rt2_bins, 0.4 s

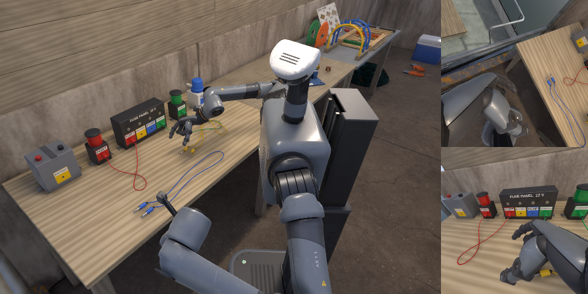R 468 -284 127, 39 54 -75, 71 -69 -13, 49, tips 17 2 124, 28 91 125, 6 44 75, -13 40 67. L 364 265 240, -12 -84 -52, -57 -37 73, 48, tips 17 -2 124, 28 -90 125, 6 -44 75, -13 -40 66. Base. Camera 238 755 898, 3 -79 -61, -100 -4 0

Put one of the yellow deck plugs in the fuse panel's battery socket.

0 115 64 103 111 125 149 127 128 128 128 128 128 128 128 128 128 128 128 128 128 128 128 128 128 128 126 128 128 128 128 128 128 128 128 128 128 128 128 128 128 128
